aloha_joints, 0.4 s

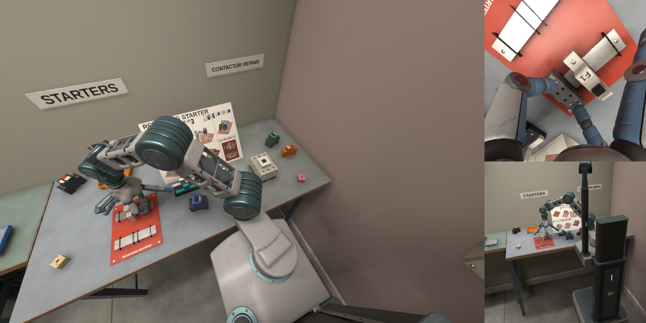R joints -12 -46 34 88 0 58 58, 454 405 54, 0 0 -100, 100 1 0, 45, tips 0 -33 158, 124 0 138, 0 32 157, -124 0 138. Torso joints 590. Base. Camera 10 133 696, 58 -25 -78, -40 -92 0
[-0.206, -0.807, 0.593, 1.543, -0.002, 1.007, 1.005, 0.28, 0.000, -0.033, 0.158, 0.124, 0.000, 0.138, 0.000, 0.032, 0.157, -0.124, 0.000, 0.138, 0.590, 0.000, 0.000, 0.000]

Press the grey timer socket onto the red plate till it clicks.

[-0.209, -0.803, 0.625, 1.545, -0.002, 0.975, 1.005, 0.29, 0.000, -0.033, 0.158, 0.123, 0.000, 0.139, 0.000, 0.032, 0.158, -0.124, 0.000, 0.139, 0.589, 0.000, 0.000, 0.000]
